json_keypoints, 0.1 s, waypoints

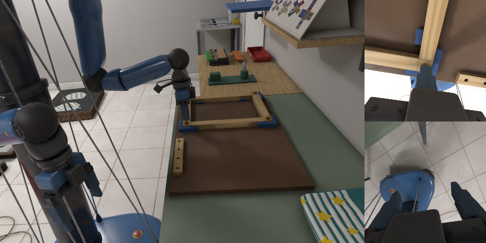R 278 -245 107, 15 0 -99, 0 -100 0, 94. L 335 279 71, 3 1 -100, 33 -95 0, 0. Base. Camera 689 -564 555, -35 80 -48, 93 36 -9
{"right": {"points": [259.9, -244.7, 225.7, 278.3, -187.6, 107.1, 278.0, -301.6, 107.0]}, "left": {"points": [332.1, 277.9, 191.0, 338.7, 269.5, 71.0, 332.1, 288.4, 71.0]}, "base": [0.0, 0.0, 0.000]}

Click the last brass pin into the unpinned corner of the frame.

{"right": {"points": [259.4, -244.9, 225.5, 278.1, -187.6, 107.2, 278.2, -301.6, 106.9]}, "left": {"points": [331.1, 276.7, 186.7, 338.7, 269.5, 66.7, 332.2, 288.4, 66.8]}, "base": [0.1, 0.4, 0.000]}
